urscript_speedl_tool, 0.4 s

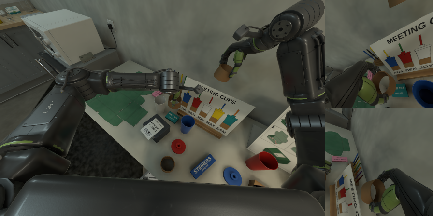R 280 280 413, 0 100 0, -8 0 100, 63, tips 15 7 124, 24 85 125, 6 85 125, -10 43 56, -22 42 51. L 65 435 374, 1 100 0, -26 0 -97, 63, tips 16 -9 124, 24 -87 125, 6 -86 125, -10 -43 56, -22 -42 51. Base. Head 3 54. Camera 632, 0 81 59, 100 0 0

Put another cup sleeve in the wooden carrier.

speedl(in_tool([0.005, 0.005, 0.001, 0.00, 0.00, 0.00]), a=5) # right
rq_move(127) # right
set_thumb([0.000, 0.000, 0.000]) # right
set_index([0.000, 0.000, 0.000]) # right
set_middle([0.000, 0.000, 0.000]) # right
set_ring([0.000, 0.000, 0.000]) # right
set_little([0.000, 0.000, 0.000]) # right
speedl(in_tool([-0.005, -0.003, 0.002, 0.00, 0.00, 0.00]), a=5) # left
rq_move(126) # left
set_thumb([0.000, 0.000, 0.000]) # left
set_index([0.000, 0.000, 0.000]) # left
set_middle([0.000, 0.000, 0.000]) # left
set_ring([0.000, 0.000, 0.000]) # left
set_little([0.000, 0.000, 0.000]) # left
set_base([-0.014, -0.010, -0.027])
set_head([0.00, 0.00])
